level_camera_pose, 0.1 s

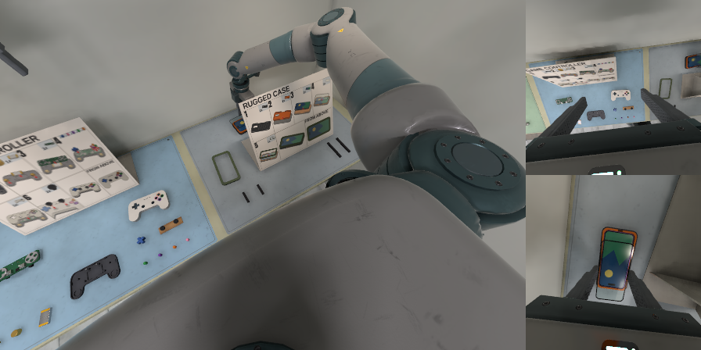R -88 652 647, 0 100 0, 58 0 -82, 69. L -575 230 334, 0 100 0, 85 0 52, 128. Base. Head -32 63. Camera 699, 0 89 45, 100 0 0
R478663412500600500558500418069 L356558333500600500585500552128 B500500500 E500500

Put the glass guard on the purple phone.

R482666414501600500557500418066
